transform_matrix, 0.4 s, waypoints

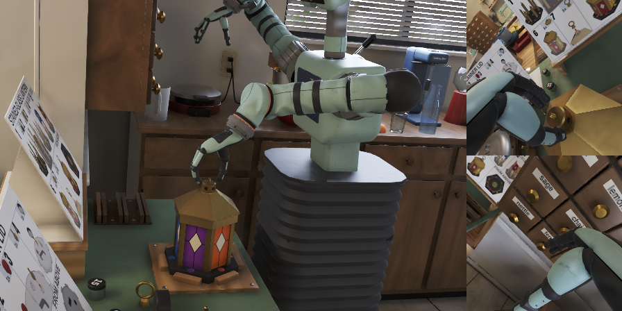R 346 -226 448, 0 0 -100, 100 0 0, 81, tips 13 -10 103, 18 89 104, 3 90 105. L 467 404 225, 3 -2 -100, -96 -28 -2, 42, tips 12 -12 105, 18 -66 105, 4 -66 105. Base. Camera 745 1551 649, -26 -92 -30, -96 24 11
right matrix: 0.000 1.000 0.000 0.346 1.000 0.000 -0.001 -0.226 -0.001 0.000 -1.000 0.448; gripper: 0.081; thumb: 0.013 -0.010 0.103; index: 0.018 0.089 0.104; middle: 0.003 0.090 0.105
left matrix: 0.280 -0.960 0.025 0.467 -0.960 -0.281 -0.020 0.404 0.026 -0.019 -0.999 0.225; gripper: 0.042; thumb: 0.012 -0.012 0.105; index: 0.018 -0.066 0.105; middle: 0.004 -0.066 0.105
base: 0.000 0.000 0.000

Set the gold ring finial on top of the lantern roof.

right matrix: 0.000 1.000 0.000 0.346 1.000 0.000 0.001 -0.226 0.001 0.000 -1.000 0.448
left matrix: 0.280 -0.960 0.025 0.467 -0.960 -0.280 -0.020 0.404 0.027 -0.018 -0.999 0.261; middle: 0.003 -0.067 0.105
